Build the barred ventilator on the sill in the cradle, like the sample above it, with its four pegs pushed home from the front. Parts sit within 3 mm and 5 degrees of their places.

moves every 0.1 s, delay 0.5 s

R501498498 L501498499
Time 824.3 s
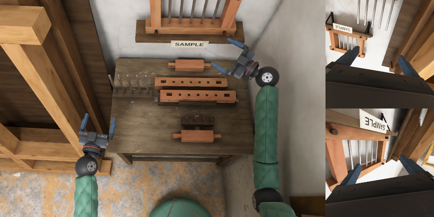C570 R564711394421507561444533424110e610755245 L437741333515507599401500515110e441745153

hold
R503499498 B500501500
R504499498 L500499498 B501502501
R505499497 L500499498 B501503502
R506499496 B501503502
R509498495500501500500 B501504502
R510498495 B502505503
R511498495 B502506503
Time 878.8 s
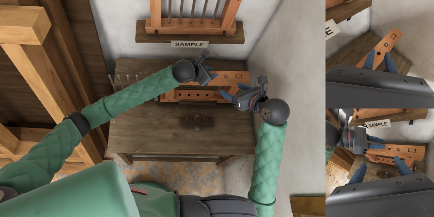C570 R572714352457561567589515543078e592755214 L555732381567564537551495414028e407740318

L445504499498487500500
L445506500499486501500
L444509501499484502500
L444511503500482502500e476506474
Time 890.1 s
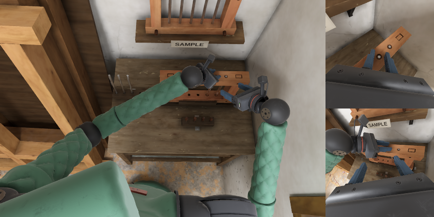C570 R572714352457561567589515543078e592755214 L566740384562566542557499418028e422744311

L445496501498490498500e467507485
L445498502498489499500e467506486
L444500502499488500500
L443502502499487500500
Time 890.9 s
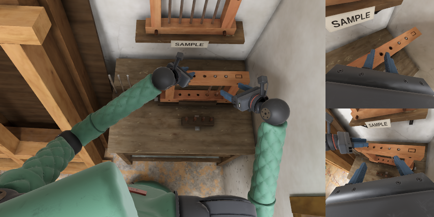C570 R572714352457561567589515543078e592755214 L526734383552566555575495434028e396751299

L444512501500486502500e474502477
L445513502501487502500e474501479
L445514502501487502500e475501477
L447516501501487502500e478501476
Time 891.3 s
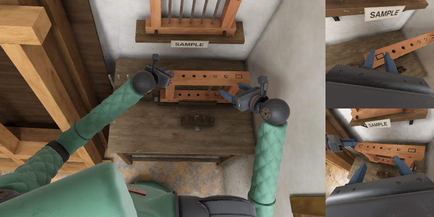C570 R572714352457561567589515543078e592755214 L505736385541566562586495449028e384754288

L451517502502488502500e480500478
L463518504501491502500e486500484
L476517506501494501500
L490516507
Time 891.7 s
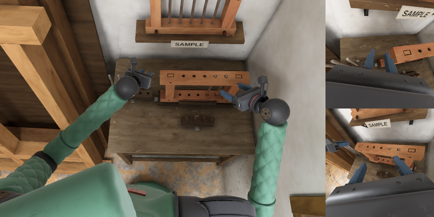C570 R572714352457561567589515543078e592755214 L480742386526567570594497467028e372755277

L498515506
L500511506
L500506503
L500502501
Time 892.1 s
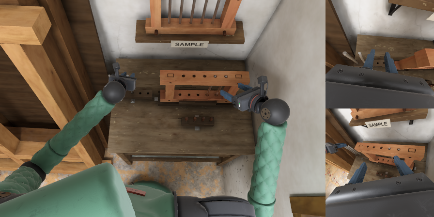C570 R572713352457561567589515543078e592755214 L462749388514566574598500482028e365755269

hold
hold
hold
hold
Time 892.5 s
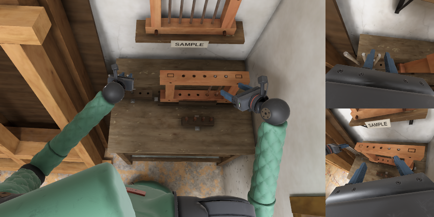C570 R572714352457561567589515543078e592755214 L461756391513566574599500483028e365755268

hold
L500499499
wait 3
L499499499500500500472
hold
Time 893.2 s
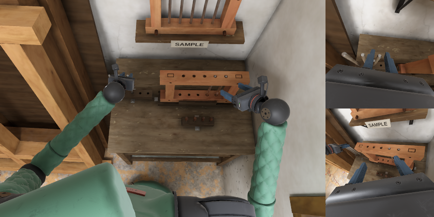C570 R572714352457561567589515543078e592755214 L461756392513566574599500483028e366755268

hold
hold
hold
hold
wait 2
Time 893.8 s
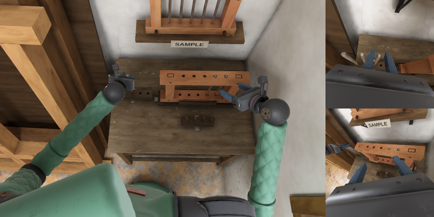C570 R572714352457561567589515543078e592755214 L461757392513566574599500483011e366756269

L499491499
L499482499
L499473499
L500466499
L506458500501501500500e506494524
L513455501501503501500e509493530
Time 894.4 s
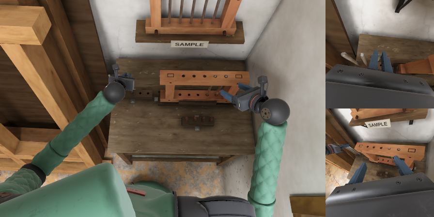C570 R572714352457561567589515543078e592755214 L461756392512566574599500483011e366755269

L522456503501504501500e517493534
L531456504502506501500
L537459504503508502500
L540462504503509502500
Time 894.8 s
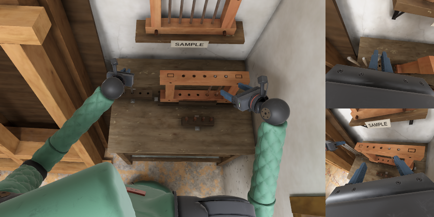C570 R572714352457561567589515543078e592755214 L463741392513566574598500483011e367754276

L543464505502509502500
L544466505502509502500
L545466504502511502500e529485537
L543468503502511501500e527483536
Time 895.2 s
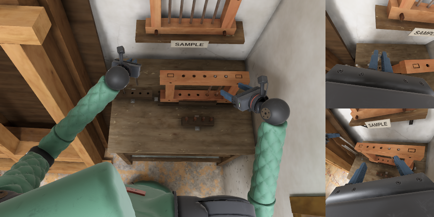C570 R572714352457561567589515543078e592755214 L476723394518564574597503474011e376751290

L543467503502512501500
L544466501501513501500
L545466498500513501500
L546468495499513500500
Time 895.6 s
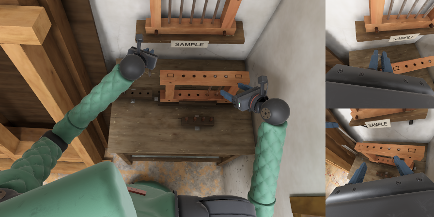C570 R572714352457561567589515543078e592755214 L496709396526563573591508460011e390745306

L547470492498513499500
L547472488498513499500
L548474485497513498500
L545478483496511498500
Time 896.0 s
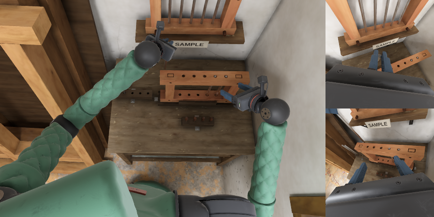C570 R572714352457561567589515543078e592755214 L516695397538563567582510444011e403737320

L541483483497509498500
L534489485497507498500
L522496488498505498500
L513501492499503498500
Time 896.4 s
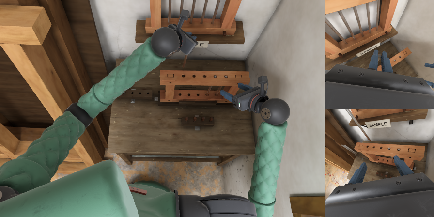C570 R572714352457561567589515543078e592755214 L537684392551565556570506429011e419730329

L505505495
L500505497500501500500
L498502498
hold
